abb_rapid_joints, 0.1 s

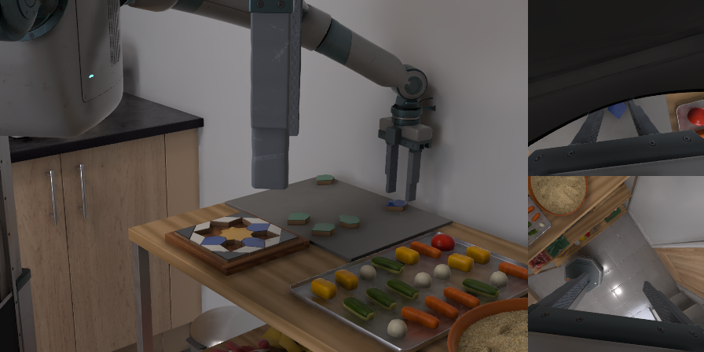R joints -2 120 8 125 118 -78 34, 404 -446 1332, 0 0 -100, 0 -100 0, 128. L joints 68 55 -100 44 102 -61 25, 610 667 908, 0 0 -100, 61 -79 0, 56. Torso joints 916. Base. Camera 445 -994 1487, -9 94 -32, 100 10 1
T_ROB_R: MoveAbsJ [-1.7,119.6,8.1,124.6,117.9,-78.1,34.2], vmax, fine, tool0;
T_ROB_R: g_MoveTo 128.0;
T_ROB_L: MoveAbsJ [68.2,54.7,-100.4,44.0,102.3,-61.3,25.3], vmax, fine, tool0;
T_ROB_L: g_MoveTo 56.3;
Set_torso [916.0];
Set_base [0.0,0.0,0.0];

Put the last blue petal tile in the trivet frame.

T_ROB_R: MoveAbsJ [-1.8,119.5,8.0,124.7,117.8,-78.0,34.3], vmax, fine, tool0;
T_ROB_L: MoveAbsJ [67.4,53.7,-102.1,42.5,104.1,-59.0,24.5], vmax, fine, tool0;
